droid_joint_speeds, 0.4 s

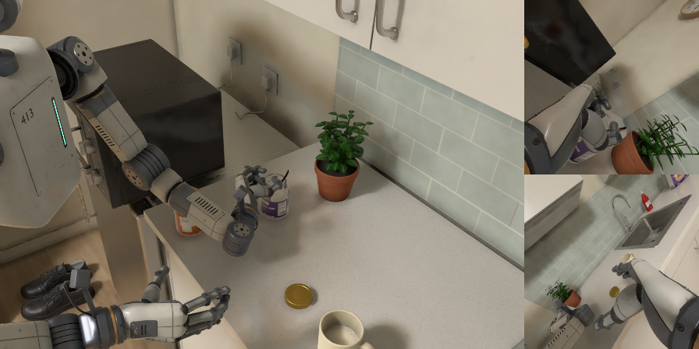R joints 57 78 -106 119 -93 -31 -123, 399 -130 191, 24 95 -21, 97 -25 -1, 96, tips 15 -12 123, 21 106 124, 4 107 125, -12 107 122, -28 105 102. L joints 28 -1 -28 47 108 111 18, 463 297 121, 61 79 1, 79 -61 -2, 14, tips 17 -26 107, 17 -68 108, 6 -44 74, -10 -41 64, -22 -40 57. Torso joints 737. Camera 622 -682 857, -15 79 -60, 98 19 0

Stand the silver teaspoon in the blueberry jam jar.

[0.00, 0.00, 0.00, 0.00, 0.00, 0.00, 0.00, 0.00, 0.000, 0.000, 0.000, 0.000, 0.000, 0.000, 0.000, 0.000, 0.000, 0.000, 0.000, 0.000, 0.000, 0.000, 0.000, -0.03, -0.01, -0.01, 0.04, -0.02, 0.03, -0.01, 0.85, 0.000, 0.000, 0.000, 0.000, 0.000, 0.000, 0.000, 0.000, 0.000, 0.000, 0.003, 0.002, -0.001, 0.002, 0.006, 0.000]
